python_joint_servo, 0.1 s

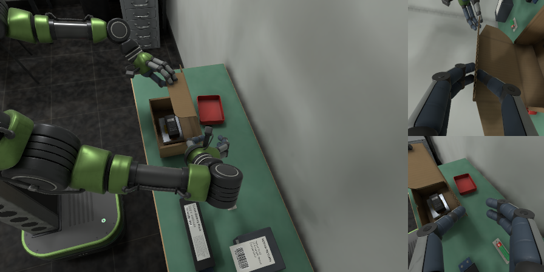R joints 18 22 62 52 -112 -4, 617 -195 214, 48 66 -58, 86 -50 13, 36, tips 0 -27 145, 12 25 147, -12 26 147. L joints 1 -6 87 46 -57 -68, 551 50 214, 63 -77 -3, -5 0 -100, 0, tips 0 7 145, 12 -8 147, -12 -8 146. Torso joints 836. Base. Camera 427 -537 876, 22 47 -86, 96 -27 10
right.servo_j([0.310, 0.393, 1.076, 0.907, -1.953, -0.069])
right.gripper.move(0.036)
right.move_thumb(0.000, -0.027, 0.145)
right.move_index(0.012, 0.025, 0.147)
right.move_middle(-0.012, 0.026, 0.147)
left.servo_j([0.009, -0.103, 1.520, 0.795, -0.993, -1.180])
left.gripper.move(0.000)
left.move_thumb(0.000, 0.007, 0.145)
left.move_index(0.012, -0.008, 0.147)
left.move_middle(-0.012, -0.008, 0.146)
torso.move(0.836)
base.move(0.000, 0.000, 0.000)

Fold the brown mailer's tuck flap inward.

right.servo_j([0.310, 0.395, 1.072, 0.907, -1.952, -0.069])
right.move_thumb(0.000, -0.026, 0.146)
right.move_index(0.012, 0.026, 0.147)
left.servo_j([0.004, -0.075, 1.359, 1.015, -0.772, -1.513])
left.gripper.move(0.001)
left.move_thumb(0.000, -0.005, 0.139)
left.move_index(0.012, 0.004, 0.142)
left.move_middle(-0.012, 0.001, 0.142)
